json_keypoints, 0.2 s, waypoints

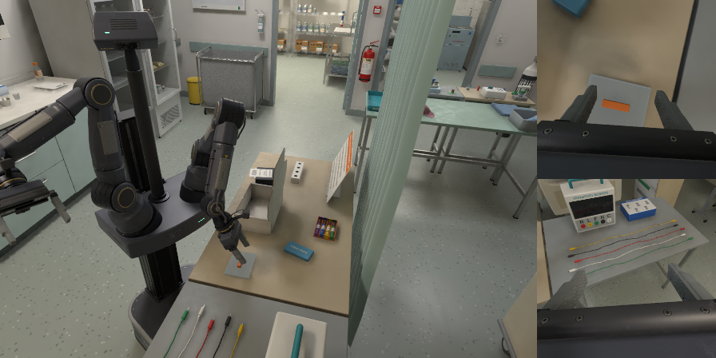R 235 -448 1227, 85 3 -53, 11 -99 12, 110. L 431 53 905, 40 26 -88, 61 -79 5, 78. Base. Camera 1036 -528 1771, -55 64 -55, 75 66 3
{"right": {"points": [133.3, -451.0, 1290.5, 227.9, -383.7, 1218.8, 241.9, -512.0, 1234.7]}, "left": {"points": [382.3, 21.7, 1010.4, 460.5, 13.4, 907.3, 400.9, 91.6, 902.7]}, "base": [0.0, 0.0, 0.000]}

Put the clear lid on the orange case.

{"right": {"points": [133.2, -450.9, 1290.5, 227.9, -383.7, 1218.8, 241.8, -511.9, 1234.8]}, "left": {"points": [356.2, 21.0, 1001.1, 425.7, 3.9, 892.9, 376.7, 89.2, 892.7]}}
